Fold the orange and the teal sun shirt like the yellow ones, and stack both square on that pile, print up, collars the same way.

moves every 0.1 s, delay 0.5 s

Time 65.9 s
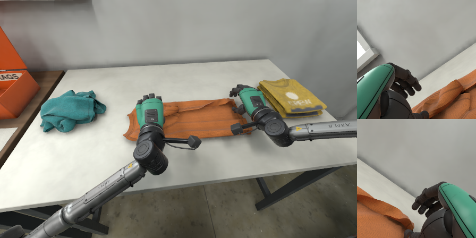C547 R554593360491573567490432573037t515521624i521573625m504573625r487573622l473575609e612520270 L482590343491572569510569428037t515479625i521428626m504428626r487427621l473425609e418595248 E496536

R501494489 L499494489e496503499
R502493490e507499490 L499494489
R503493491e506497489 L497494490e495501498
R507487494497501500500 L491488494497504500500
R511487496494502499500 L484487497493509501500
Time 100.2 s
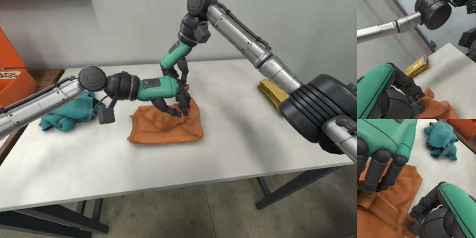C548 R499575357526596501404526497002t514536625i520553626m504552626r487547622l472549610e560545299 L500574325551586511416552483002t515463625i522447626m504446626r487452622l472451609e391558265 E496536

R487512498501501498500 L487513498501500497500
R487512498501501498500 L486512498500500498500
R487512498500500498500 L486512498500500498500
R487513497500500498500 L486512498501500497500
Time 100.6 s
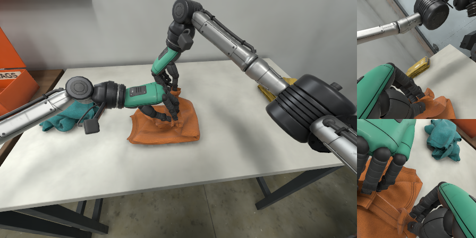C548 R493579356529596500404529498002t514536625i520553626m504552626r487547622l472549610e554546299 L493579324555583511419556483002t514463625i522447626m504446626r487452622l472451609e388560259 E496536

R487513497500501497500 L487513498501500497500
R489512498 L489512498500500497500
R490510499500500498500 L491511498500500497500
R491510499500500498500 L492510498
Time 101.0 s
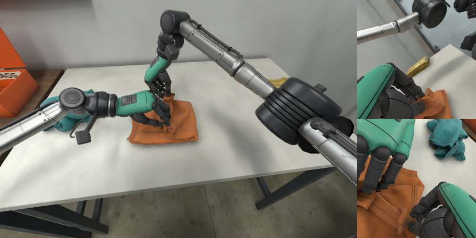C548 R487584355532595500405532499002t514536625i520553626m504552626r487547622l472549610e549547299 L487584324558581512421559484002t514463625i522447626m504446626r487452622l472451609e386563253 E496536

R492509498501500498500 L492509499501500498500
R495505499 L494506499
hold
R500499500500500500500
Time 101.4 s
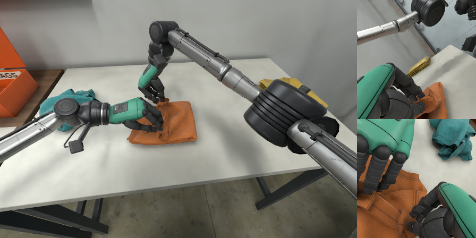C548 R482590355536593500407536499002t514536625i520553626m504552626r487547622l472549610e544547298 L482590323562578513424563484002t514463625i522447626m504446626r487452622l472451609e385566249 E496536

hold
hold
Rm501494497 L500499500t502481493i498511495
R500499500t502514495i500493497m500498498r500504500l499504500 Lt502487496i499506497m500503498r500496500l499496500
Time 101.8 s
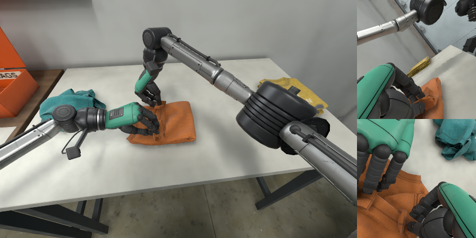C548 R480592354538593500407538500002t514536625i520553626m504552626r487547622l472549610e541547298 L480592323563576513425565485002t514463625i522447626m504446626r487452622l472451609e385567246 E496536

Rt501502498i501506500m500506499r500512500l499510500 L500498500t501499499i500494500m500495499r500489500l499487501
R499498500t501494499i501513500m500511499r499516500l500515500 Lt501507500i500488501m500490499r500487500l500486500
Rt501492500i500511499m500511500r501511500 L500498499t501509500i500489499m500490499r501490500l501485500
Rt500491500i500509498m500508500r500509500 L500498499t501510500m500492500r500491500l502493499
R500499499t500496500i500502499m500503500l501505500 L500498500t500504500i500498499m500497500l501495500
R500498499t500499500
Ri500499501r500501500 L500499500i500501500m500501500
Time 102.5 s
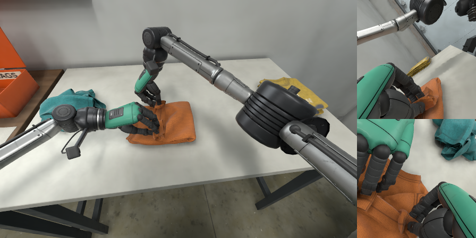C548 R480592354538593500407538500005t514536624i521556626m504556625r487554622l471555610e541547298 L480592323563576513425564485005t514463624i521443626m504443626r487446622l471444610e385567247 E496536

Lt500499500
hold
hold
R500496500500500502500 L499496500499501503500
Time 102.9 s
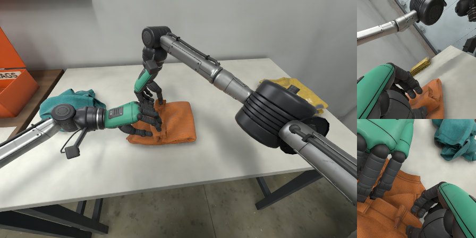C548 R480591354538593500407538499022t515528624i521566625m504565625r487565622l472566610e541547298 L480591323563576513425564485023t515472624i521434625m504434625r487435622l473433609e384567247 E496536

R500492500500500504500 L499492500498501507500
R500490501500500505500 L499490500498500508500
R500491500500500505500 L499491499498500508500e495484507
R499491500500500504500 L498491499499500508500
R500492500499500504500 L499491500499500508500
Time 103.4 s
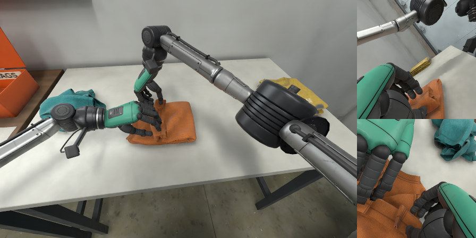C548 R480591354537593500407537499022t515528624i521565626m504565625r487566622l473567610e541547298 L480591323563577513425564485021t515471624i521435625m504435625r487435622l473433609e384566247 E496536

R504494500499499506500 L505494501498501509500
R510497500500499506500 L510497503498501511500
R513498501500500506500 L513498504498501511500
R512498500500500506500e519505500 L514497504498500511500
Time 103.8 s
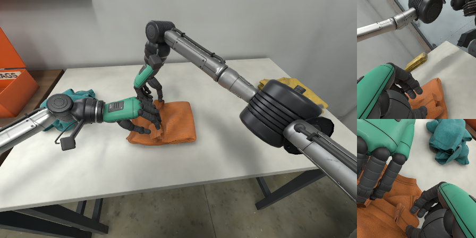C548 R479587354531595500405531499022t515528624i521565626m504565625r487566622l473567610e544547298 L479587322553584510418554483021t515471624i521435625m504435625r487435622l473433609e382560250 E496536

R512498500500499506500 L513498504498500512500
R512498500500499506500 L513498503498501512500
R512498500499499506500 L514498503498501512500
R512498500499499506500 L514498504499501511500
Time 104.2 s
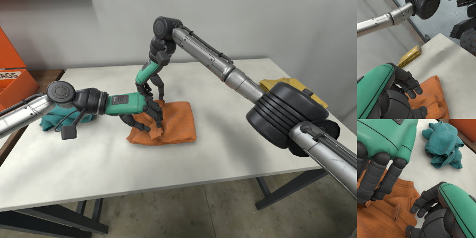C548 R481585355523597500403523498022t515528624i521565626m504565625r487566622l473567610e550550298 L481586323541591508411542483021t515471624i521435625m504435625r487435622l473433609e385557257 E496536

R512498500500499506500 L513498504499501511500
R512499500500500506500 L513498503498501512500
R511498500500500506500 L514498503498501512500
R511498500499499506500 L513498503498500510500e518487519
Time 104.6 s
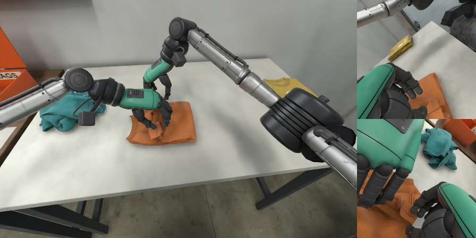C548 R486585355514599500401514497022t515528624i521565626m504565625r487566622l473567610e557553297 L486585325525597504405525483021t515471624i521435625m504435625r487435622l473433609e391553267 E496536

L508499502499500506500
R502500500500500501500
hold
L499499499
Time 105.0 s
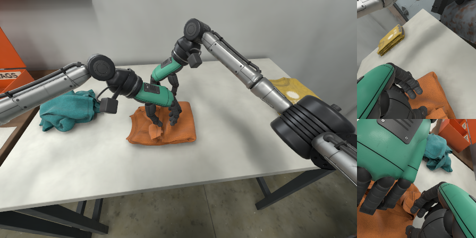C548 R491584355505600500400505497022t515528624i521565626m504565625r487566622l473567610e563556295 L491585326508600501402508484021t515471624i521435625m504435625r487435622l473433609e399550276 E496536

R500500499t500503500i500497500m500498501r500496500l500497500 Lt500497500i500502500m500503500r500504500l500503500
R501503498500499500500t500505500i500494500m500496501r500494500l500494500 L502503499500501500500t500495500i500504500m500505500r500506500l500505500
R502505498m500496500r500494500 L503506498i500504500m500505500l500506500
R502506498500498501500t500504500i500496500m500495500 L504508497500501500500t500496500i500505500m500504500
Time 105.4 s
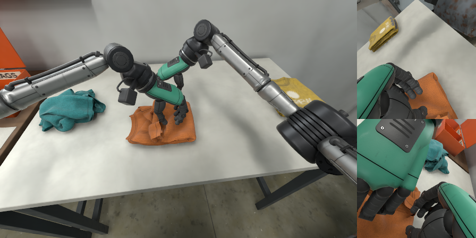C548 R493584355500600500400500496022t515528624i521565626m504565625r487566622l473567610e565557295 L494585327500600499401500484021t515471624i521435625m504435625r487435622l473433609e402547279 E496536

R502506498t500503499i500498499m500498499 L504508497501502500500t500496499i500502500m500501500
R502507498500498500500t501508498i500495498m500497499 L503507497t500499500m500501500
R502507498t500501500i500499500m500499500 L503507498500501500500t500496498i500502499m500502499
R500506498499499501500t500505499i500497500m500498500 L501507499500501501500t501491497i500505498m500503498
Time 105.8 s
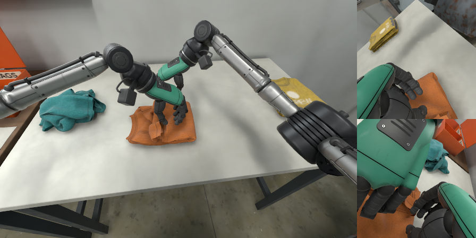C548 R493585354500600500400500495015t515532624i521561626m504563626r487561622l473563610e566557294 L494585327500600500401500485015t515468624i521438625m504439625r487439622l473436610e402548279 E496536

R499505499500500502500t500509497i500495499m500497499r500494500l500494500 L499506499500501502500t500501500i500501500m499500500
R498505499500500502500t499498501i500502500m500500501r500500499l500499500 L498506500500500502500i500499501m500499501
R498505499500500502500m500501501r500501500l500501500 L498506500500500502500t499506502
R498505500500500503500i500504501m500502501r500503500 L498506499499500502500
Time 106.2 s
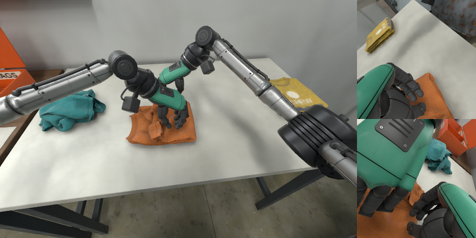C548 R494588354500600500400500492005t516538623i521557624m504559625r487559622l473561610e566559294 L496589326500600500401500486009t515464624i521441625m504441625r487440622l473439609e403549279 E496536

R498504500 L497506499499500502500
R495503499500500501500 L495504499500500502500
R491501498 L492501499
R490500498 L490499499
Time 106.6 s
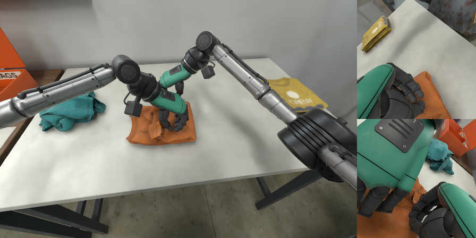C548 R493590353497600500400497492001t515540623i521556625m504557625r487557621l472559610e566561293 L495592326498600500401498487007t515464624i521442625m504442625r487440622l473439609e403550279 E496536

R490499499 L489499498
R490499499 L490499498
R490499499 L490499499
R490500499 L490499499
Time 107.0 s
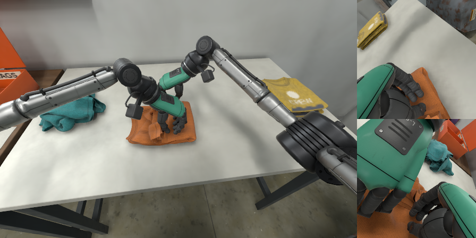C548 R491592353495600500400495492008t515536624i521558625m504559626r487559622l472561610e565562292 L493594325495600499401495487009t515465624i521441625m504442625r487440622l473439609e402550278 E496536

R490500498 L490499499
R490499498 L491499499
R491498499 L491499498
R492499499 L492499498
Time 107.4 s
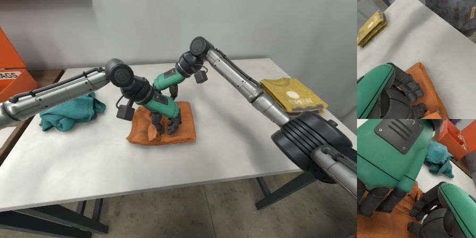C548 R487592353495600500400495492008t515536624i521558625m504559626r487559622l472561610e563562293 L489594325495600500401495487009t515465624i521441625m504442625r487440622l473439609e399550276 E496536

R492499498 L492499499
R492499498 L491499499
R492499499 L491499498
R492500499 L492499499
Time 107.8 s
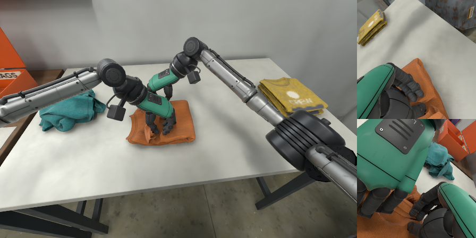C548 R483592352495600500400495492008t515535624i521558625m504559626r487559622l472561610e560561294 L485593324495600500401495487009t515465624i521441625m504442625r487440622l473439609e396550274 E496536

R491499498 L492498499
R491499498 L492498499
R492499499 L493499499
L495499499
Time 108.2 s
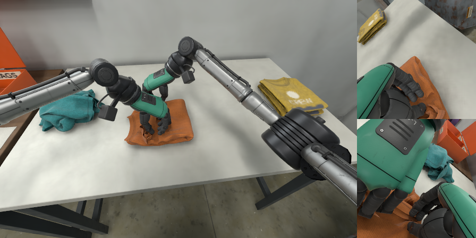C548 R479592352495600500400495492008t515535624i521558625m504559626r487559622l472561610e557561294 L481593324495600500401495487009t515465624i521441625m504442625r487440622l473439609e394549272 E496536

hold
hold
hold
hold
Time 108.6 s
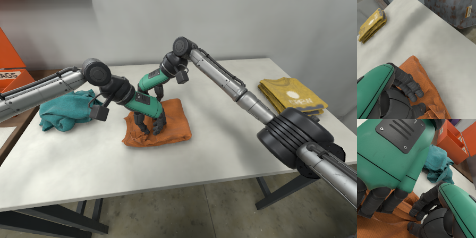C548 R476591351495600500400495492008t515535624i521558625m504559626r487559622l472561610e555560294 L477593323495600500401495487009t515465624i521441625m504442625r487440622l473439609e392549270 E496536

R500497500 L500498500
R500495500499500500500 L500497499
R501494499 L501496499
R500495499 L500496499
R496497499 L496498499499499499500
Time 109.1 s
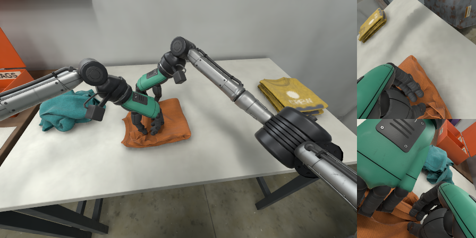C548 R475591351495600500400495492008t515535624i521558625m504559626r487559622l472561610e555560294 L477592323495600500401494487009t515465624i521441625m504442625r487440622l473439609e391549270 E496536

R492499499 L492500498e494496495
R490500498 L490501498500500500500
R490500498 L490500498
R490500498 L491500498
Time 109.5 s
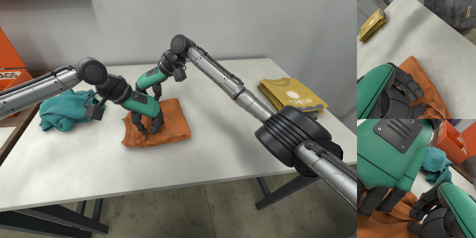C548 R475590351495600499400495492008t515535624i521558625m504559626r487559622l472561610e555559295 L477591323495600500401495487009t515465624i521441625m504442625r487440622l473439609e392549270 E496536

R491500498 L491500498
R490499498 L491500498
R490499498 L491500498
R491500499 L491501498
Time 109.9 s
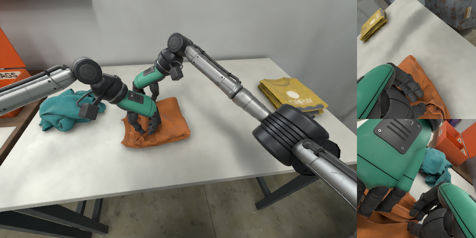C548 R472589350495600499400495492008t515535624i521558625m504559626r487559622l472561610e552559295 L473591322495600499401495487009t515465624i521441625m504442625r487440622l473439609e389547267 E496536

R491502499 L492502498
R491502498 L492502499
R491502498 L492502499
R491502498e496497501 L493502498
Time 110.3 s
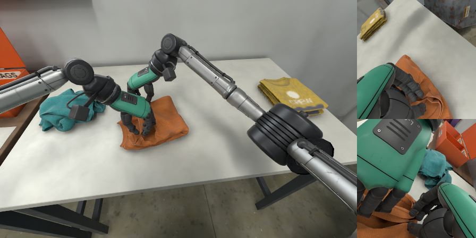C548 R467589350495600499400495492008t515535624i521558625m504559626r487559622l472561610e548558295 L469591322495600499401495487009t515465624i521441625m504442625r487440622l473439609e387547265 E496536

R491502498e496497501 L493502498
R492501499e495498500 L492502499
R492501499e493499498 L493501499
R495501499e496500499 L496501499
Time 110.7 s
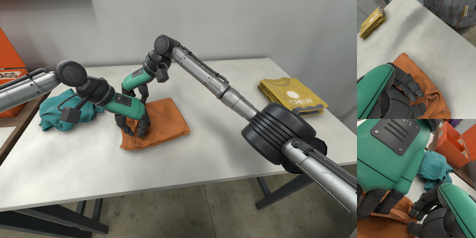C548 R464590349495600499400495492008t515535624i521558625m504559626r487559622l472561610e546558295 L466592321495600499401495487009t515465624i521441625m504442625r487440622l473439609e385547262 E496536

Re500500499 L499500499
hold
hold
hold
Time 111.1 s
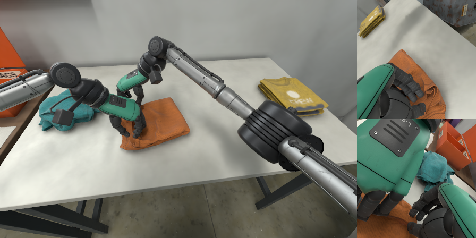C548 R460591349495600499400495492008t515535624i521558625m504559626r487559622l472561610e543557295 L462593320495600499401495487009t515465624i521441625m504442625r487440622l473439609e383547260 E496536

R500495500t500498500i500502500m500502500r500502500l500502500 L499495500500500499500t500503500i500497500m500497500r500498500l500497500
R500491500500500498500t500492500i500508500m500508500r500508500l500507500 L499490500500500498500t500508500i500492500m500491500r500492500l500492500
R499489499501500497500t500487500i500513500m500513500r500512500l500511500 L499487499501500498500t500514500i500486500m500487500r500488500l500491500
R499489499t500485500i500514500m500514500r501510500l500510500 L499488499501500498500t500514500i500486500m500486500r501490500l500487500
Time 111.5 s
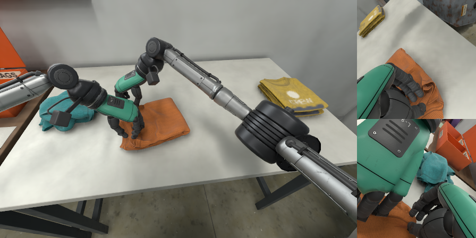C548 R459591349495600499400495492008t515535624i521558625m504559626r487559622l472561610e543557295 L462593320495600499401495487009t515465624i521441625m504442625r487440622l473439609e383547260 E496536

R500489499500500498500i500510500r500510500l500510499 L499488499500500497500r500491500l500490500
R502489500500501498500 L498488500
R511488503500504498500 L493488502500500499500
R522486505500507499500 L488487503
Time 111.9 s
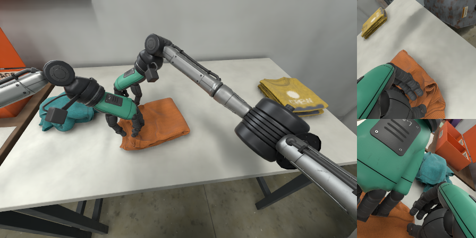C548 R459588349497600500400497492021t515529625i521565625m504566626r487565622l472568610e542555296 L462590320497600500401497487023t515472624i521434625m504434625r487434622l473432610e382546259 E496536

R528485505500509500500 L486487504
R529486505500509500500 L486487504
R528486505500509500500 L485487504
R527486506500509500500 L484486504
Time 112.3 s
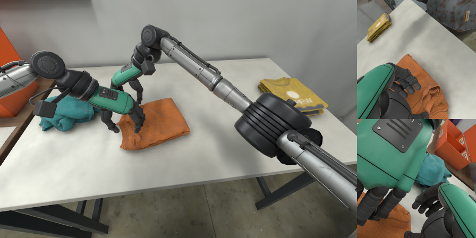C548 R461583349500600500400500495041t514519624i521575625m504575626r487575622l472577609e543553296 L460585320500600500401500487042t515481624i521425625m504425625r487425622l472423610e382545258 E496536

R527486506500509500500 L485487503
R528486505500510500500 L486488504
R531491502499512500500e528500496 L490491507500501500500
R533496499499514500500 L494495509
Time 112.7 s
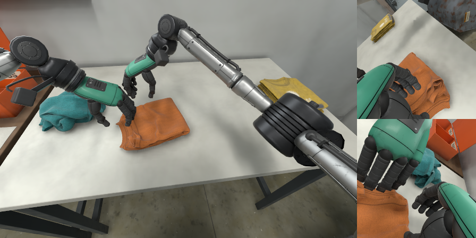C548 R473577351500600500400500508042t514518624i521575625m504575626r487575622l472577609e555554297 L454579322500600500401500487042t515482624i521425625m504425625r487425622l472423610e380543256 E496536

R533498498500515499500 L497497511500501500500
R533498498500516499500 L496497511
R533499497499516500500 L495496511500501500500e504496508
R533499497499515500500 L496497511500502500500
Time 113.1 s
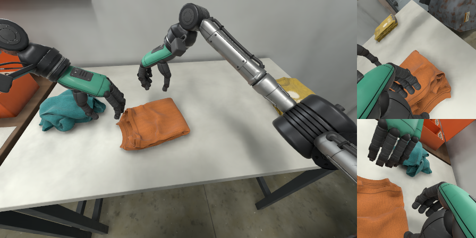C548 R485572353499600500403499524042t514518624i521575625m504575626r487575622l472577609e566554296 L448574325500600500401500487042t515482624i521425625m504425625r487425622l472423610e380541256 E496536

R533498498500515500500 L496497511
R533498498500516500500 L496497511500501501500
R533499498499516499500 L496496511
R533499498499515499500 L496496510500501500500
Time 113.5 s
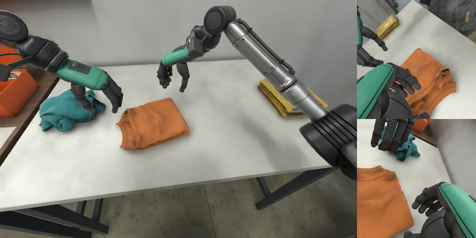C548 R500572352499600500412499547042t514518624i521575625m504575626r487575622l472577609e579557291 L446573329501600500401501489042t515482624i521425625m504425625r487425622l472423610e381541259 E496536

R533498498500515500500 L496497511
R533498497500516500500 L496497511500501500500
R533498498499516499500e522494485 L496496511500502500500
R533499498499516499500 L495496511
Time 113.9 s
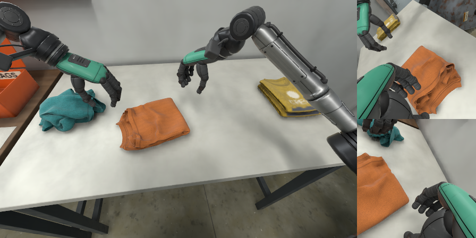C548 R514571351499600500425499566042t514518624i521575625m504575626r487575622l472577609e590558285 L444572334500600500400500491042t515482624i521425625m504425625r487425622l472423610e384540263 E496536

R533499498500516500500 L496497511501501500500
R530499498500514500500 L496497510
R519498498500508500500 L498498506
R507499499 L499499502
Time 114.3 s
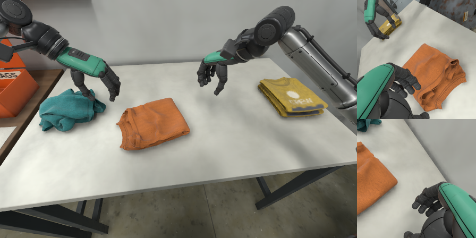C548 R529570350499600500443500582042t514518624i521575625m504575626r487575622l472577609e600557278 L442571339500600499400500493042t515482624i521425625m504425625r487425622l472423610e387540267 E496536

hold
R499500500499500499500
hold
hold
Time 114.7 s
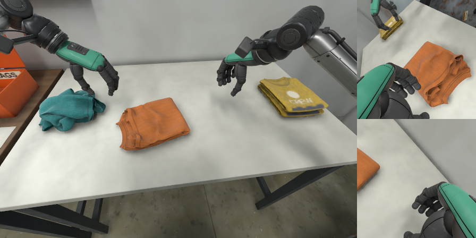C548 R541570349499600501460499592042t514518624i521575625m504575626r487575622l472577609e607555272 L441569343501600500400501494042t515482624i521425625m504425625r487425622l472423610e389540269 E496536

B500500499
B500500490
B500500473
B500500456
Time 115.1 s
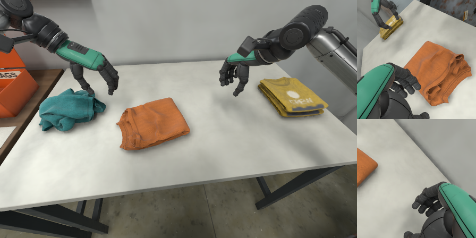C548 R541570349500600500460500592042t514518624i521575625m504575626r487575622l472577609e606555272 L441569343500600500400501494042t515482624i521425625m504425625r487425622l472423610e389540269 E496536

B500500445
B500500441
B500500444
B500500453
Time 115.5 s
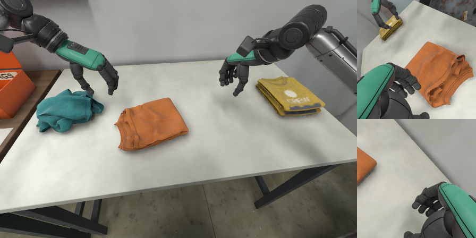C548 R541570349500600500460500592042t514518624i521575625m504575626r487575622l472577609e607555272 L441570343501600500400501494042t515482624i521425625m504425625r487425622l472423610e389540269 E496536

B500500468
hold
hold
hold
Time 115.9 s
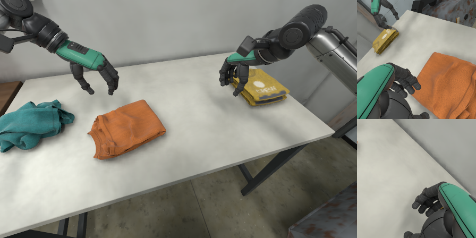C548 R541570349500600500460500592042t514518624i521575625m504575626r487575622l472577609e606555272 L441569343500600500400500494042t515482624i521425625m504425625r487425622l472423610e389540269 E496536

hold
hold
R487501495500506501500t501502500m500499500r500498500l500498500 L501501503499498500500t500499500r500502500l500502500
R473502489500511503500t501507499i500497499m500498499 L502503506497497500500t500494500i500503500m500502500
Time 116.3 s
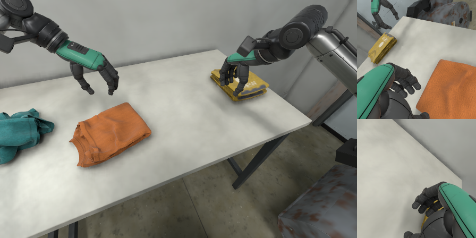C548 R541570349500600500460500592042t514518624i521575625m504575626r487575622l472577609e606555272 L441569343500600500400500494042t515482624i521425625m504425625r487425622l472423610e389540269 E496536

R468503487500513503500t501502500i500498500m500498500 L502504507497497500500t500498500i500502500l500500499
R468503488499514503500t500505500i500498500m500498500 L502503507497496500500t500495500i500503500l500501500
R468503488499514503500t500498500m500499500 L503503507497496499500t500501500i500501500m500501500
R469503487500513503500 L503503507497496499500
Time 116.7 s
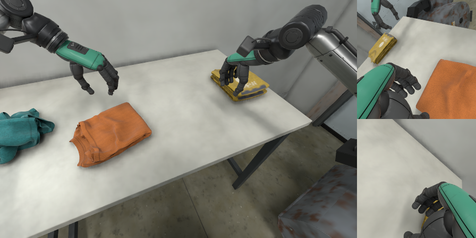C548 R539570348499600500463500593041t514519624i521575625m504575626r487575622l472577609e605555273 L441570344500600500400500492042t515482624i521425625m504425625r487425622l472423610e389540270 E496536

R469504487500513503500 L502504507497496500500i500499500
R468504488499513503500m500501500 L503503507497496500500
R468503488499513503500 L503503507498496500500
R469503488500514503500 L502503507498496500500
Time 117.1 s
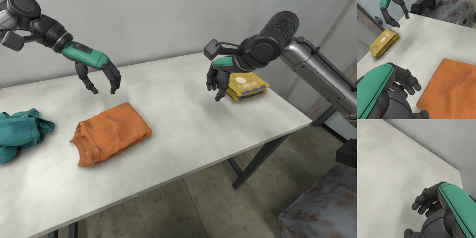C548 R525571343494600500483499599034t515523624i521573625m504573625r487574622l472576609e598559278 L442571347501600495401501487035t515477624i521428625m504427625r487427622l472424609e392540273 E496536

R469503487500514503500 L502503507497497500500
R469504488499513503500e469503512 L503504507497497500500
R471505490499511503500 L505505506497497500500
R473506492499509503500 L507506505497498501500
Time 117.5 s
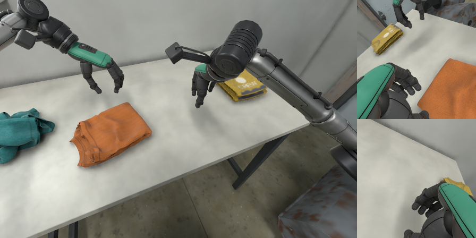C548 R511573338490599501503500600037t515521624i521573625m504573625r487574622l472576609e587562284 L443573350502599490402500481037t515479624i521427625m504427625r487427622l472425610e395540275 E496536

R474506493498508503500 L508507504498500502500
R474507494498509503500 L508507504498500502500
R474507493498509503500 L508507504498499502500
R473507493498508503500e476498504 L508506504497499502500
